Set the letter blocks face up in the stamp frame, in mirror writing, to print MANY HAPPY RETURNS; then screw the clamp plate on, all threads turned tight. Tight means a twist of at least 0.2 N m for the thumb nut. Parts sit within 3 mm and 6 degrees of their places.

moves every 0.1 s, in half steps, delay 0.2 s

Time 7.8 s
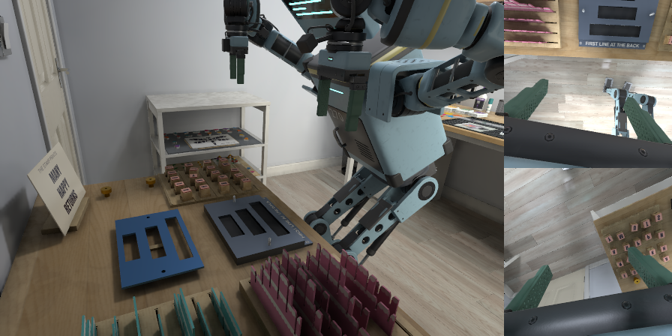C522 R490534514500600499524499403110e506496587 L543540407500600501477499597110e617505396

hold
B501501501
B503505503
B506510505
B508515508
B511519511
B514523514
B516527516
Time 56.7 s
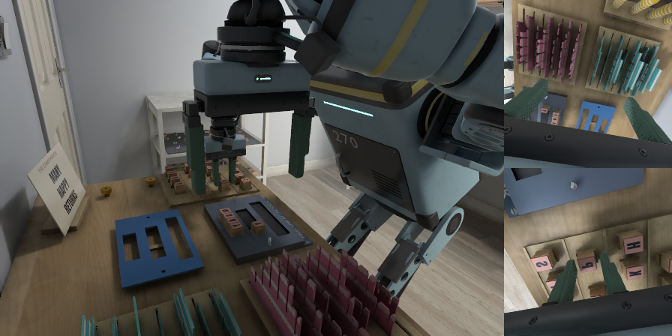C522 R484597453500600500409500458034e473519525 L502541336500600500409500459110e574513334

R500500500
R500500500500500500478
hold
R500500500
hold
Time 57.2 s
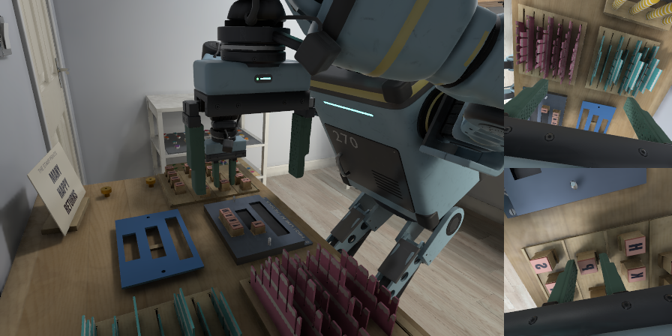C522 R484597453500600500409500458026e473520525 L502541336500600500409500459110e574513334

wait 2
R500468500
R503438492
R515440462501500497500
R530460426e501474427
R537482405501500497500e503482399
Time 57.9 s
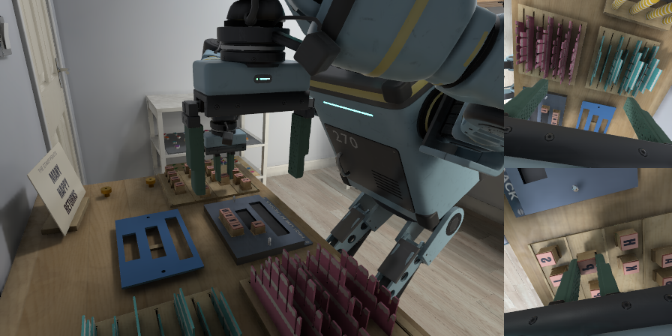C522 R485589451500600500409500458023e473516523 L502541336500600500409500459110e574513334

R540496397501500497500e506494395
R542504396500500496500e513504390
R542504396500500496500
R543504398500502496500
R540506402
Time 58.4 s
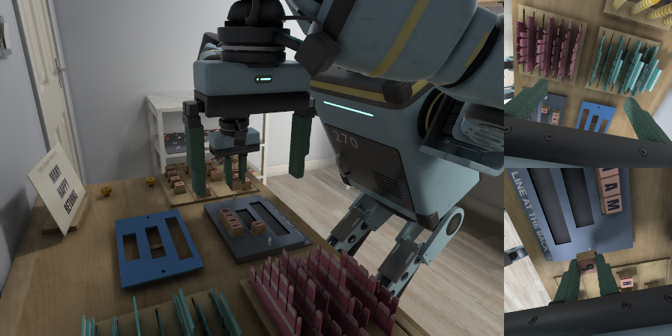C522 R496586425504600502409504458023e477514494 L502541336500600500409500459110e574513334

R531512421499500498500
R521516446
R511512473499500498500
R503504492
hold
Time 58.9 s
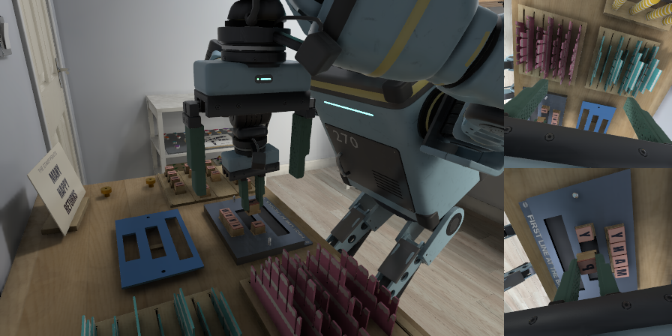C522 R505589404506600502409507459023e483519476 L502541336500600500409500459110e574513334

hold
hold
hold
R499514498
R501528497
R502530499
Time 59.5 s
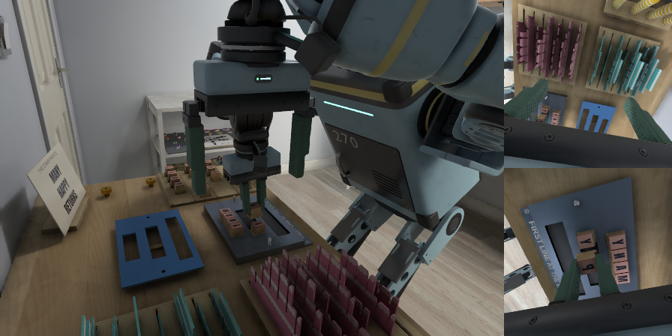C522 R505589404507600502409507459023e483520476 L502541336500600500409500459110e574513334

R500524500
R499516498
R498510496501500502500
R499510498497500508500
R502510499495500513510e506484495
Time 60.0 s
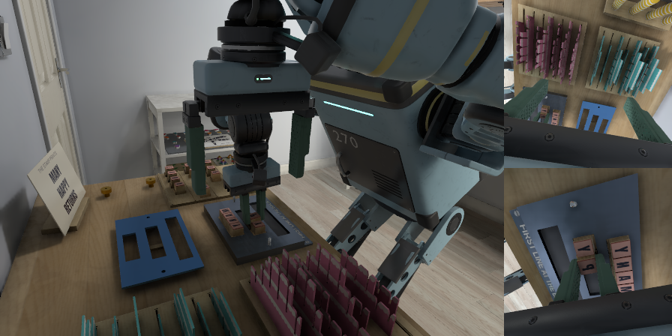C522 R505595403506600502409507459023e483523474 L502541336500600500409500459110e574513334

R500506500496500511508
hold
hold
R500500500
hold
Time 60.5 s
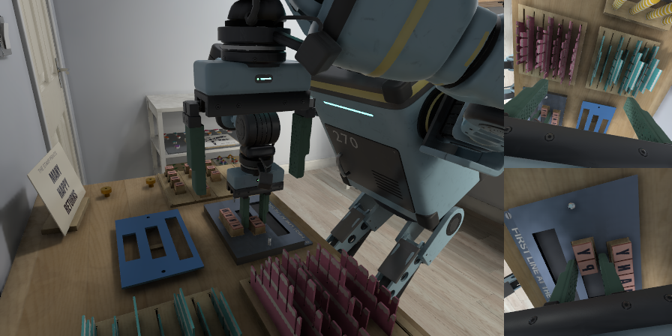C522 R505597403499600500409499459031e484520474 L502541336500600500409500459110e574513334

hold
R499474503
R494450511500500500503
R482454542
R470476574
R462490589
R461498591501502497500e472490591
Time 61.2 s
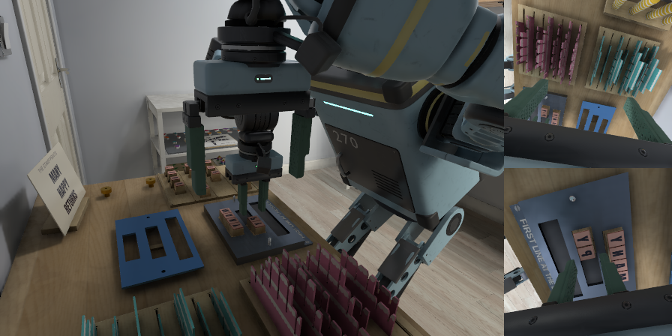C522 R503590407499600500409499459034e482516479 L502541336500600500409500459110e574513334

R461500591e478492590
R461500591500502500500e482496594
R462502593e489498594
R461502591502502499500e494500596
R463500590e499504593
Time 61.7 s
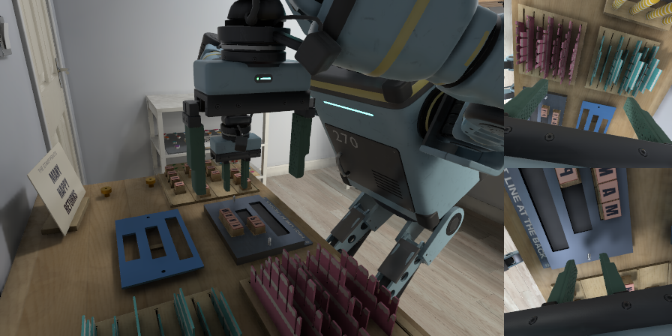C522 R492588432500600499408500460034e475514504 L502541336500600500409500459110e574513334

R463500590e505506595
R461500591501502502500
R462502589
R471508569
R482514546502500499500
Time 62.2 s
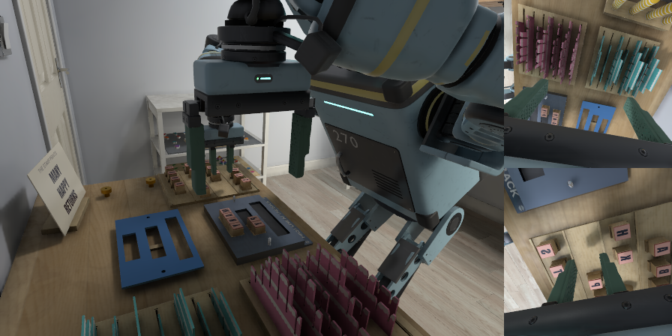C522 R481589457500600500408500461034e475515531 L502541336500600500409500459110e574513334

R491510522
hold
R500500500
hold
R500502500
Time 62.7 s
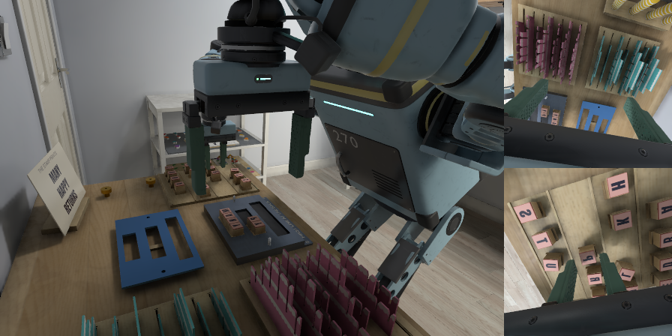C522 R477591468500600500408500462034e477518543 L502541336500600500409500459110e574513334

R498512501
R499524503
R499528503e498504496
R501526502e497506495
R500518500e498504501
R500510500e499504503
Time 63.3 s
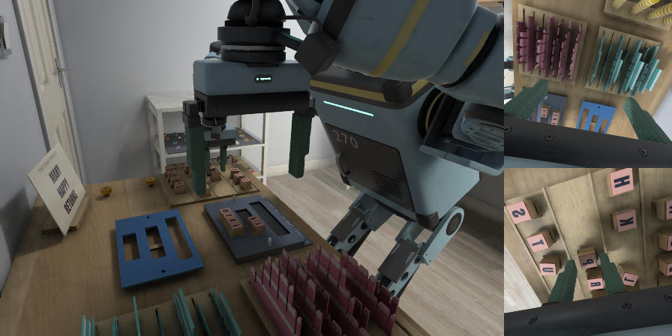C522 R477596468500600500408500462034e476520542 L502541336500600500409500459110e574513334

hold
hold
R500498500500500500478
hold
hold
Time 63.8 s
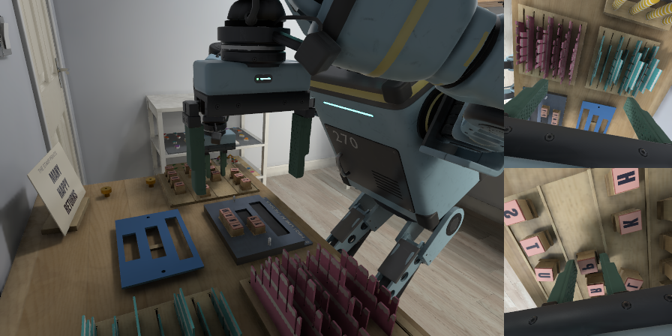C522 R477597468500600500408500462034e476521542 L502541336500600500409500459110e574513334

hold
hold
hold
R501468497
R503440492
R515440462
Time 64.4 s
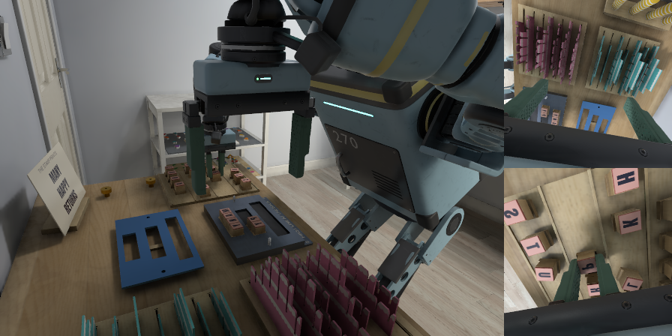C522 R477597468500600500408500462023e476521542 L502541336500600500409500459110e574513334

R530458428501498497500e488468426
R538480407e485472401
R541496399501498497500e487486391
R544504400500498496500e492494393
R543504398
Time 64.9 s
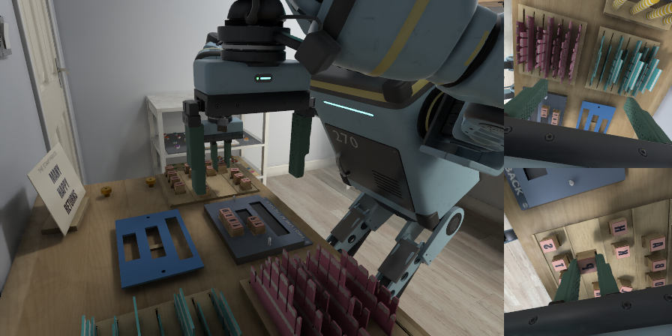C522 R483585452501600501408502461023e475513529 L502541336500600500409500459110e574513334

R543504398501500497500
R545504397500498496500
R543504398e520506398
R541504403499500498500
R534510422501500497500
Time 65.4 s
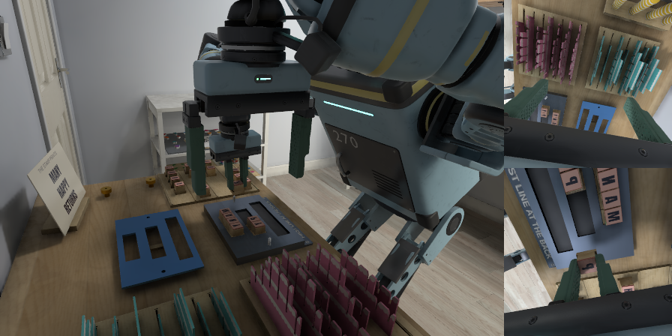C522 R497586421505600502409506459023e477514493 L502541336500600500409500459110e574513334

R523516445
R511512473
hold
hold
hold
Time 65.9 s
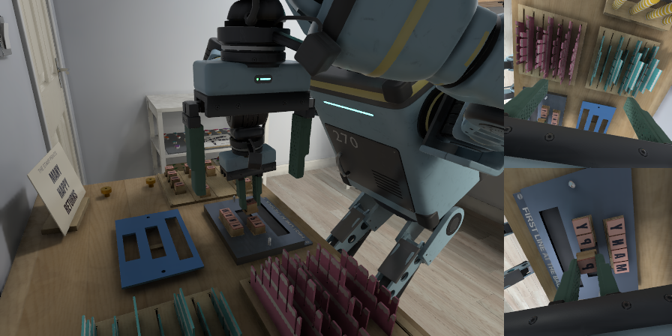C522 R503589409506600503409507459023e481517480 L502541336500600500409500459110e574513334

hold
hold
R498500501
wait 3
R500514500
R500528500500498500500
R500530500
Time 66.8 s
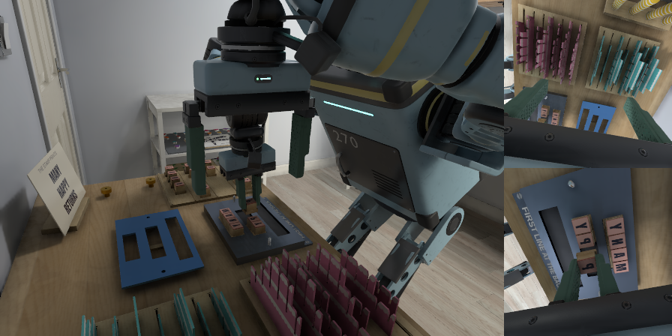C522 R502589409506600503409507459023e481517481 L502541336500600500409500459110e574513334

R501522497
R499514498
R498510496
R499510498497500508500
R502512499493500514510
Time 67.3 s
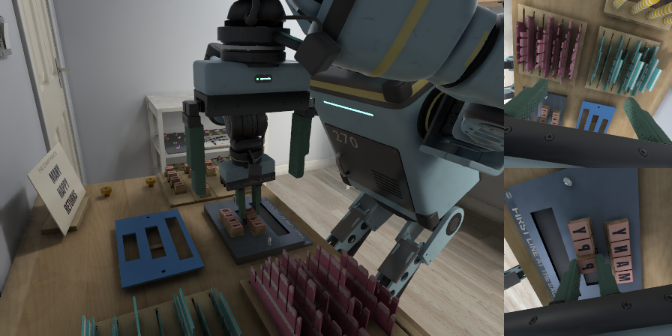C522 R502595409506600503409507459023e481521479 L502541336500600500409500459110e574513334

R500508500495500509508
R500502500
hold
hold
hold
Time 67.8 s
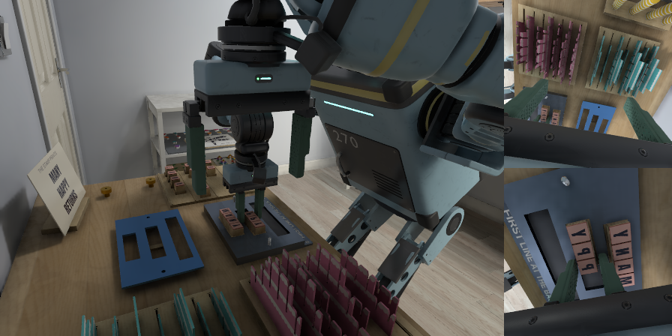C522 R502597409500600500409500459031e481520479 L502541336500600500409500459110e574513334

hold
R497472504
R489448510500500500503e501466517
R463456529
R438478551
R423492563
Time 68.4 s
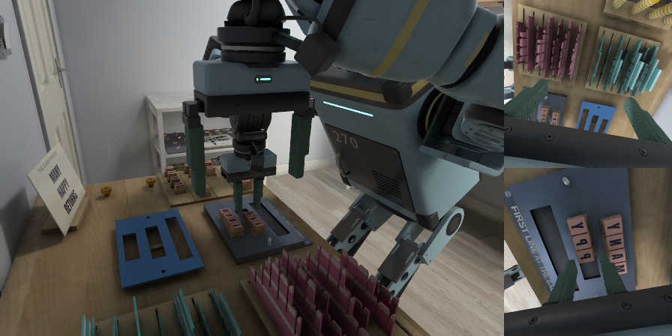C522 R499589411500600500409500458034e480515484 L502541336500600500409500459110e574514334

R420498564
R423502563500498500500
R421502563e486504564
R421502563e489504562
R421500563e492506559
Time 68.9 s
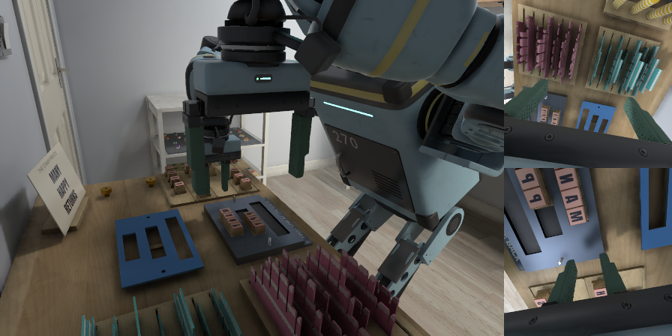C522 R477589428500600499409500458034e474516504 L502541336500600500409500459110e574513334

R422502565502498499500e495508560
R425500562
R441506548
R458512533
R479510516
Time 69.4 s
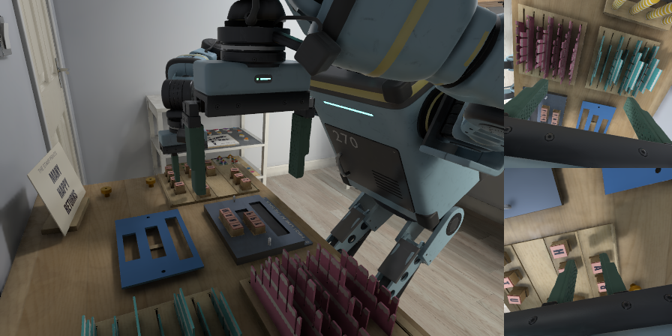C522 R457589444501600500410500457034e472518518 L502541336500600500409500459110e574513334

hold
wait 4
R502500499
hold
hold
hold
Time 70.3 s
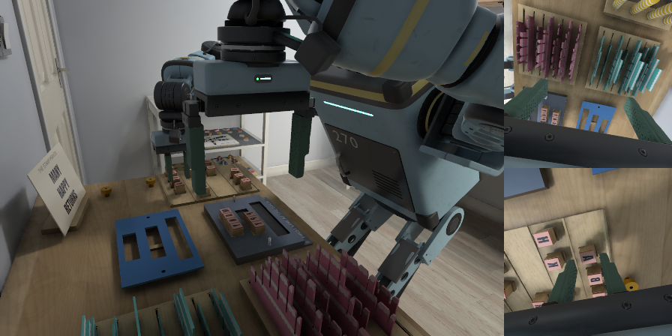C522 R455590446500600500410500457034e472519519 L502541336500600500409500459110e574513334

R498514501500498500500
R498526501
R499530503
R500526500
R500518500
R500510500
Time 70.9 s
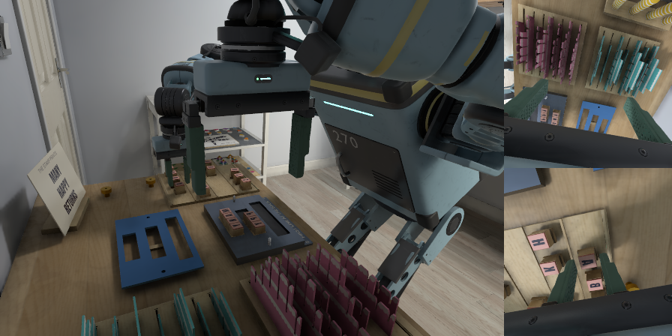C522 R454595447500600500410500456034e472522519 L502541336500600500409500459110e574513334

hold
hold
R500500500500500500478
hold
hold
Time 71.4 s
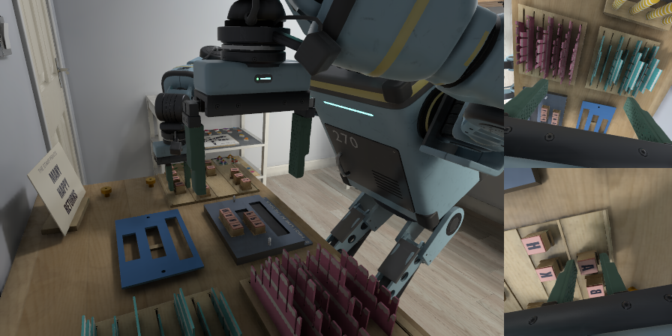C522 R455597447500600500410500456034e472523519 L502541336500600500409500459110e574513334

hold
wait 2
R500472500
R505446496
R525440482e507464492
R549454464e507466472
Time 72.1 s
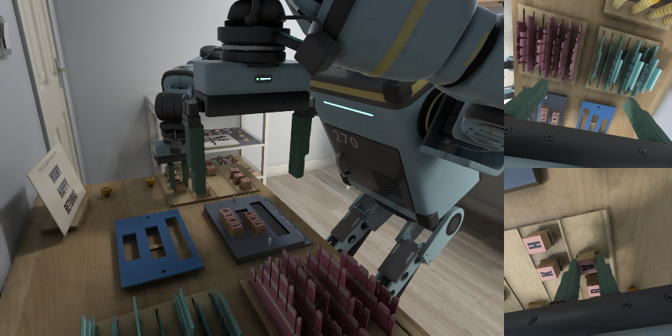C522 R455596447500600500410500456023e472522519 L502541336500600500409500459110e574513334

R567474451501502497500
R577494444502502495500
R579504443
R580504440501502497500
R580504440501502497500e511492435
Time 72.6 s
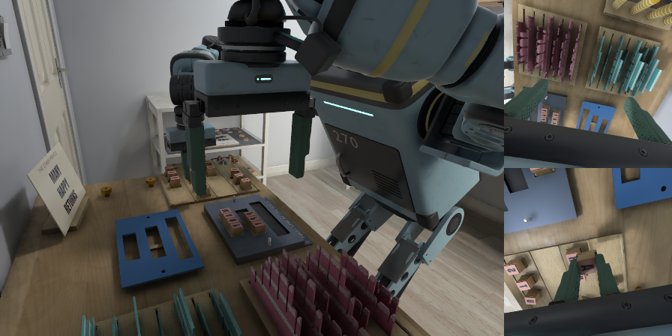C522 R468585437502600501410502457023e473516511 L502541336500600500409500459110e574513334

R581504442500502496500e515490433
R579502443
R575504443501500497500
R561510456501500497500
R541516470501502497500
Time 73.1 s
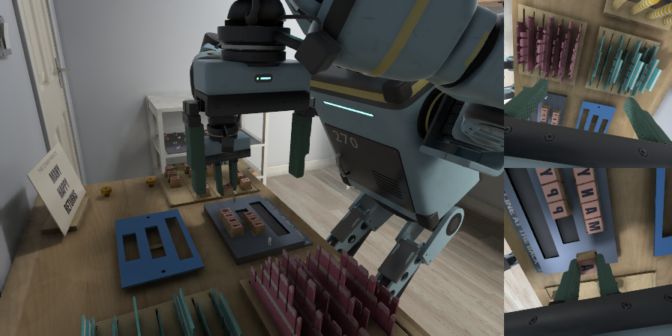C522 R491586421505600502409505458023e477514494 L502541336500600500409500459110e574513334

R518510487
R505504497
R500500500
hold
R500502500
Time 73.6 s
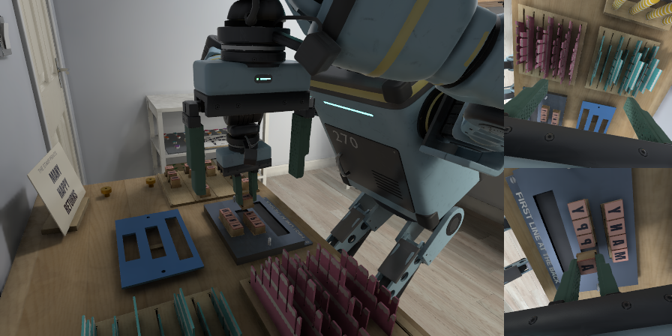C522 R500589414506600503409507459023e479515485 L502541336500600500409500459110e574513334

R500514500
R499526498503498501500
R499528498
R499524498
R499516498
R499510498498500501500
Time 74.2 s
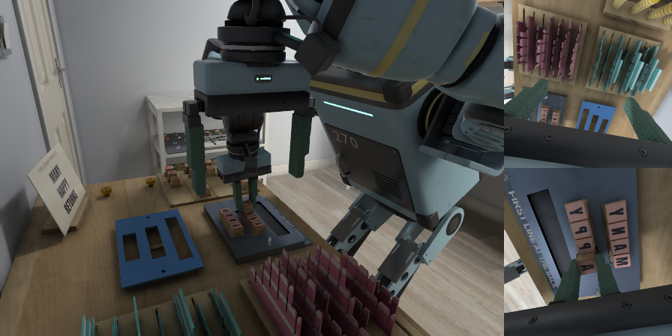C522 R500593414506600504409507458023e479518484 L502541336500600500409500459110e574513334

R499510498497500508500
R502510499495500513510
R502506499495500509508
hold
hold
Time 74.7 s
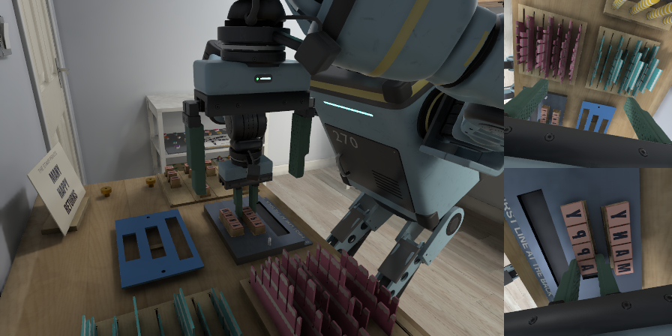C522 R500597413500600501409500458033e480518483 L502541336500600500409500459110e574513334

hold
hold
R497472504
R488446512500500500503
R464454537e492466548
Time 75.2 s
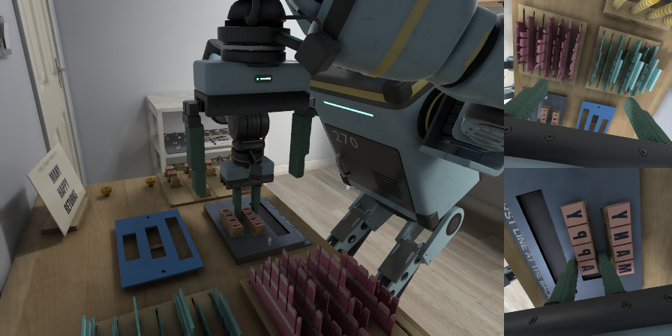C522 R500597413500600501409500458031e480518483 L502541336500600500409500459110e574513334

R443478562e481482573
R429494575e476498586
R427500576e479506587
R427500576500500500500e486502584
R431504574
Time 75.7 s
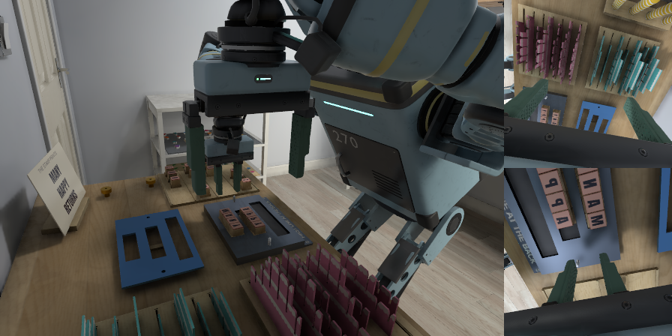C522 R487589427500600500409500458034e476513498 L502541336500600500409500459110e574513334

R444508559
R460514543
R481510520
R494504505
hold
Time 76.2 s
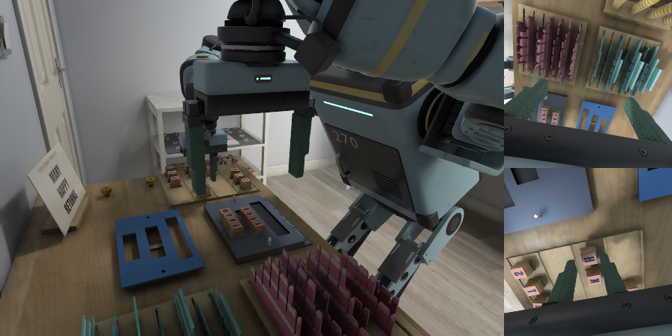C522 R472591443500600500409500458034e473516517 L502541336500600500409500459110e574513334

hold
R501512502
R501524502
R501530502
R500526500
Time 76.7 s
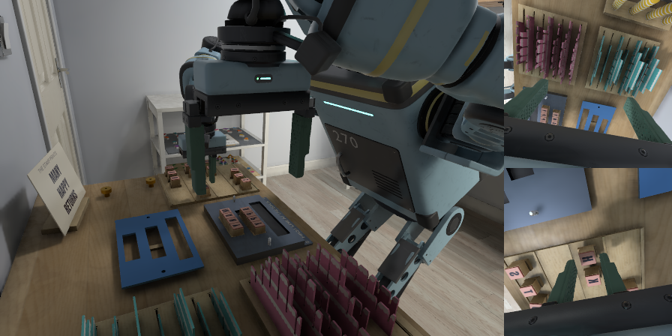C522 R472592443500600500409500458034e473516517 L502541336500600500409500459110e574513334

R500518500
R500508500
R500504500
R500502500500500500478
hold
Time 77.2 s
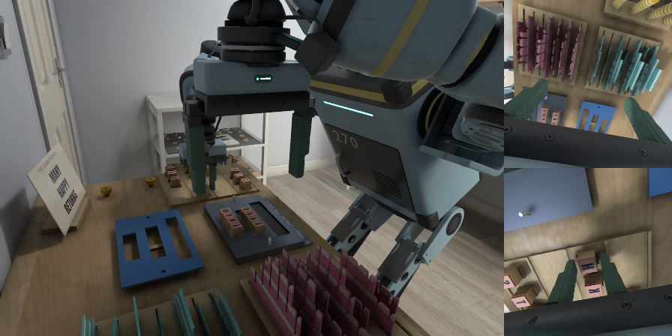C522 R472597443500600500409500458034e472519516 L502541336500600500409500459110e574513334

hold
hold
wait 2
R500472500
R505444496
R526440475499500498500e509464482
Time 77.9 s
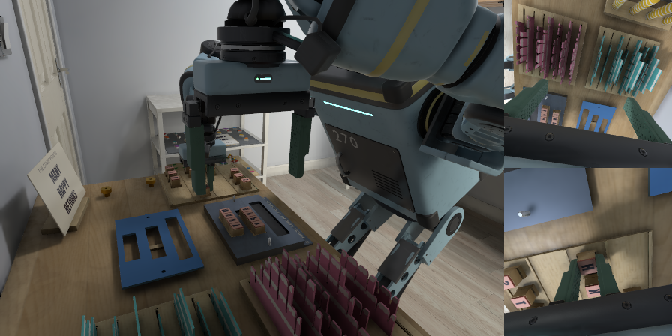C522 R472597443500600501409500458023e472518517 L502541336500600500409500459110e574513334

R548454456500500496500
R562478440502500495500
R570498432502500495500
R573506430502500495500
R571506434502500495500e514502423
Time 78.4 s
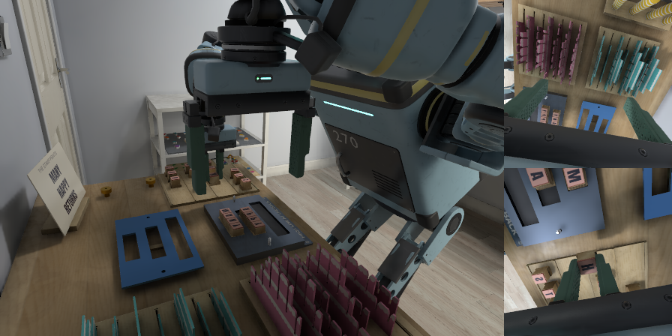C522 R481586435502600501409502458023e474513509 L502541336500600500409500459110e574513334

R555512448e514502440
R537516465499500498500e511504457
R518512483
R506504495
hold
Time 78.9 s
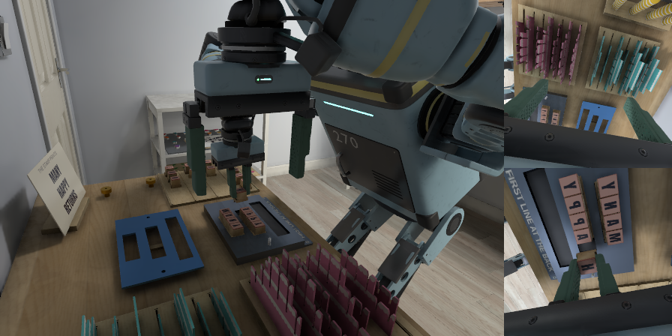C522 R498589419506600502409506458023e478514490 L502541336500600500409500459110e574513334

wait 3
R498500501
hold
R498500501
hold
hold
R500512500502500499500
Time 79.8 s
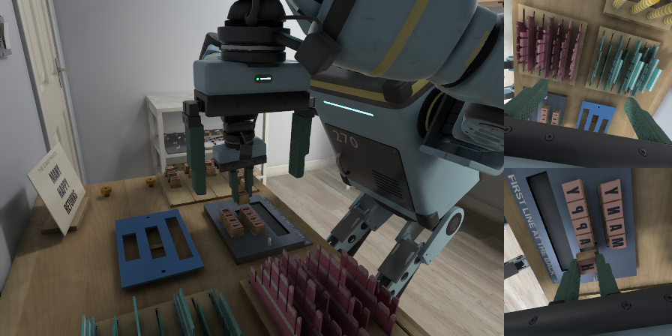C522 R498589419506600502409506458023e478514490 L502541336500600500409500459110e574513334

R500524500
R502526499
R501520497
R501516497
R501512497
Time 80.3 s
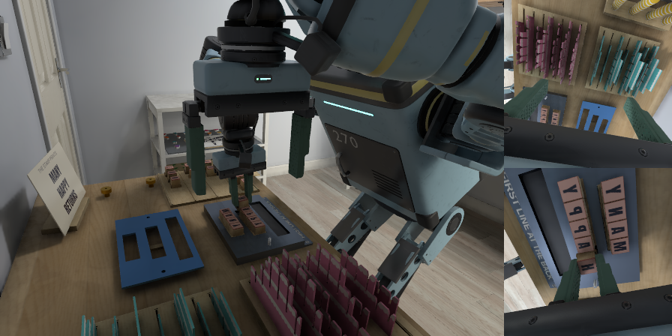C522 R498594419506600503409507459023e478517489 L502541336500600500409500459110e574513334

R499508498
R497508499501500502500
R498508501497500508500
R500510500495500513510
R500506500495500509508
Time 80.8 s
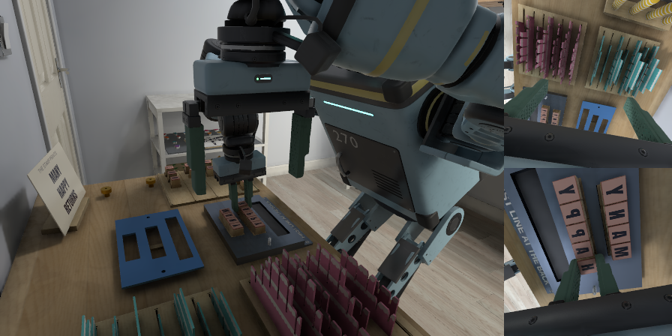C522 R498596418505600503409506459023e478518488 L502541336500600500409500459110e574513334

hold
hold
hold
hold
hold
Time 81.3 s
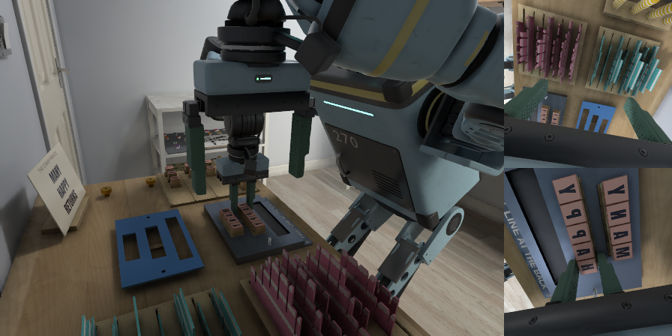C522 R498597418500600500409500458031e478517488 L502541336500600500409500459110e574513334

hold
R501474502
R501450511
R503454543500500500503
R504472575e491470570
R504488593
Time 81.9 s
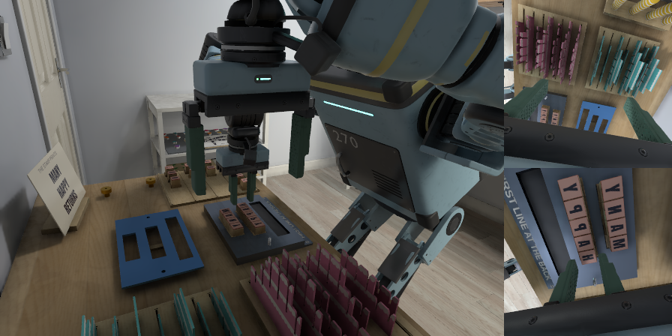C522 R498590422500600500409500458034e477513493 L502541336500600500409500459110e574513334

R504498598
R504502598
R505504595
R504508575e502498570
R503512549
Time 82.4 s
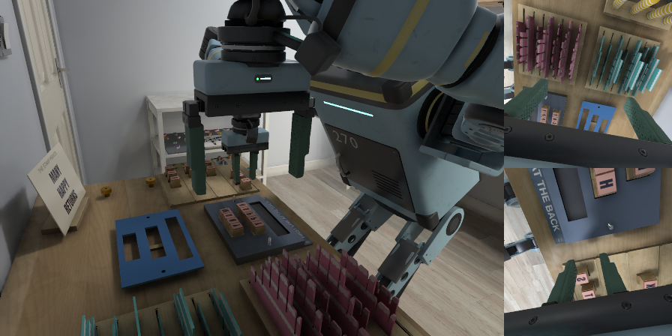C522 R499589448500600500409500458034e475510518 L502541336500600500409500459110e574513334

R502508523
hold
hold
hold
R498514501
R499526503
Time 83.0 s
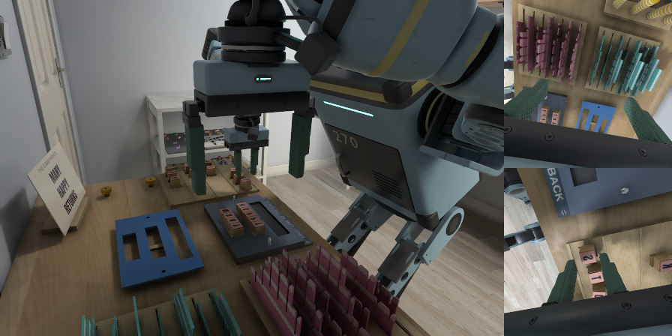C522 R499590455500600500409500458034e475510524 L502541336500600500409500459110e574513334

R499530503
R500526500
R500518500
R500510500
hold
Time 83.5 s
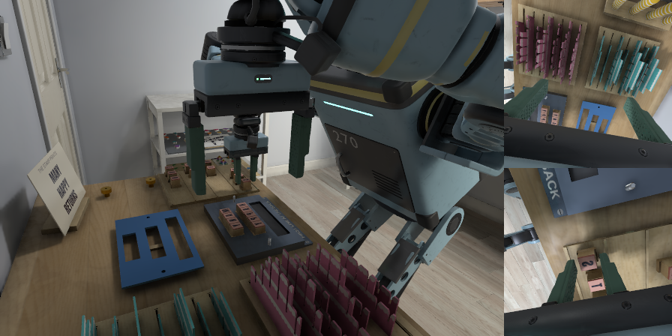C522 R499597455500600500409500458034e474514522 L502541336500600500409500459110e574513334

hold
R500500500500500500478
hold
hold
hold
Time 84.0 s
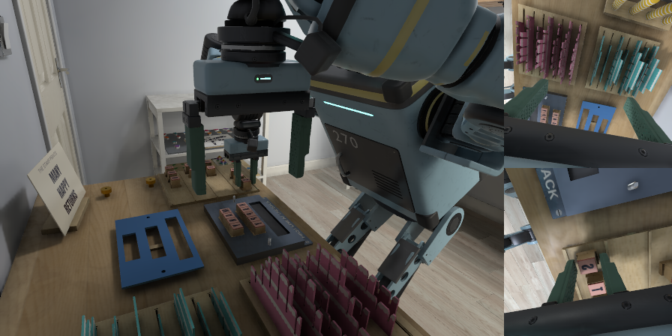C522 R499598455500600500409500458024e474514522 L502541336500600500409500459110e574513334

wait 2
R499468498
R501440493e511466506
R512440465e510462475
R523456436501500497500e507474435
R530478413e506484409
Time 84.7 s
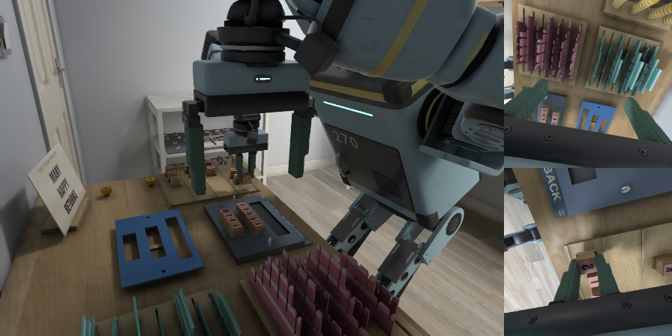C522 R500589454500600500409500459023e476509521 L502541336500600500409500459110e574513334

R534494402501500497500e508496395
R535504400501500497500e512508393
R533504401500500496500e519510398
R536504402
R535504400499500498500
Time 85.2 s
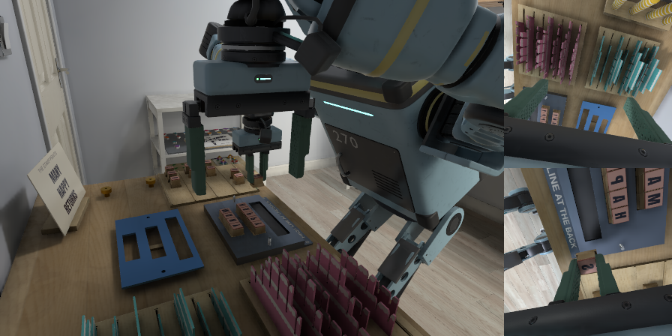C522 R507585432502600502409503458023e478507499 L502541336500600500409500459110e574513334

R536504402501502497500
R533504405
R526512424499500498500
R517516448
R508512474
